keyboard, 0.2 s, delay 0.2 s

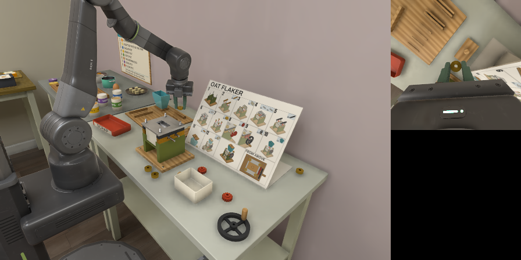R -58 420 1022, 0 96 26, 99 3 -11, 27. Base. Camera 1431, 1 47 88, 100 -2 0

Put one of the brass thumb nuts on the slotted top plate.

> a19 r16 s36 i3 q10 l1 x27
